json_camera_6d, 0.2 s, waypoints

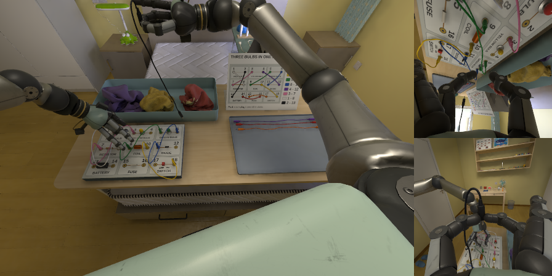R -176 -304 425, -97 20 -16, -26 -79 56, 5, tips 0 -13 129, 23 88 140, 0 9 130, -23 91 138. L -343 -46 659, 44 30 85, -49 -71 51, 22, tips 0 21 145, 23 -102 129, 0 -19 147, -23 -99 132. Base. Head -19 54. Camera 684, 0 -58 -81
{"right": {"position": [-0.176, -0.304, 0.425], "rotation": [0.009, -0.584, -0.812, -0.258, -0.786, 0.562], "gripper": 0.005, "thumb": [0.000, -0.013, 0.129], "index": [0.023, 0.088, 0.140], "middle": [0.000, 0.009, 0.130], "ring": [-0.023, 0.091, 0.138]}, "left": {"position": [-0.343, -0.046, 0.659], "rotation": [-0.755, 0.634, 0.168, -0.486, -0.712, 0.507], "gripper": 0.022, "thumb": [0.000, 0.021, 0.145], "index": [0.023, -0.102, 0.129], "middle": [0.000, -0.019, 0.147], "ring": [-0.023, -0.099, 0.132]}, "base": [0.000, 0.000, 0.000], "head": [-0.323, 0.944]}

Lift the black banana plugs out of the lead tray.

{"right": {"position": [-0.225, -0.307, 0.423], "rotation": [0.008, -0.580, -0.814, -0.250, -0.790, 0.560], "gripper": 0.000, "thumb": [0.000, -0.011, 0.127], "index": [0.023, 0.088, 0.140], "middle": [0.000, 0.005, 0.128], "ring": [-0.023, 0.092, 0.138]}, "left": {"position": [-0.344, -0.046, 0.659], "rotation": [-0.755, 0.634, 0.168, -0.486, -0.712, 0.507], "gripper": 0.023, "thumb": [0.000, 0.021, 0.145], "index": [0.023, -0.102, 0.129], "middle": [0.000, -0.020, 0.147], "ring": [-0.023, -0.103, 0.128]}, "base": [0.000, 0.000, 0.000], "head": [-0.321, 0.944]}
